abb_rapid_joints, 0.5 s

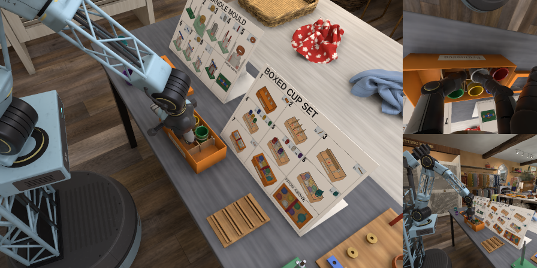R joints 26 14 6 125 22 42 -144, 557 -110 68, 12 25 -96, -29 93 21, 13, tips 0 -19 176, 30 126 155, 0 17 178, -30 126 155. Torso joints 335. Base. Camera 415 -714 863, 20 57 -80, 94 -33 0
MoveAbsJ [26.3,13.6,5.7,124.9,22.5,42.3,-143.6], vmax, fine, tool0;
g_MoveTo 12.6;
Set_thumb [0.0,-18.8,175.9];
Set_index [30.3,126.4,155.4];
Set_middle [0.0,17.0,178.1];
Set_ring [-30.3,126.3,155.5];
Set_torso [335.2];
Set_base [0.0,0.0,0.0];

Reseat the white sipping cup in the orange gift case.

MoveAbsJ [26.3,13.7,5.7,125.0,22.5,42.2,-143.6], vmax, fine, tool0;
g_MoveTo 0.0;
Set_thumb [0.0,-10.8,174.9];
Set_index [30.3,126.5,155.5];
Set_middle [0.0,8.1,177.1];
Set_ring [-30.3,125.5,156.1];
